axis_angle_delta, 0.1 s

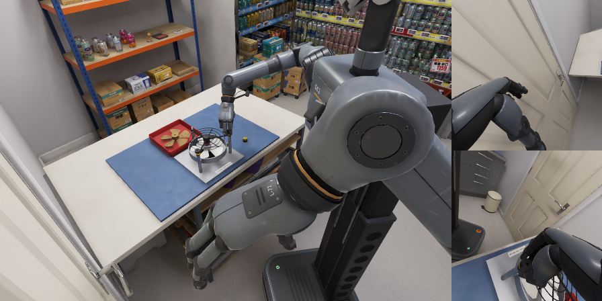R 348 -455 164, -1 1 -100, 37 93 1, 14, tips 16 29 123, 25 58 125, 6 62 124, -13 41 57. L 428 416 616, 0 0 -100, -100 0 0, 96, tips 17 13 122, 29 -106 123, 6 -107 125, -18 -107 121. Base. Camera 459 601 946, -6 -76 -65, -99 12 -5

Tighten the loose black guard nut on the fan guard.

right position: 0.2 0.0 0.0; rotation: 0.00 0.00 -1.00 24.3; gripper: 0.0; thumb: 0.8 4.5 -2.5; index: -0.2 -2.6 -1.3; middle: 0.0 -2.3 -1.3; ring: 0.0 0.0 0.0
left position: 0.1 0.0 0.0
base: 0.0 0.0 0.0
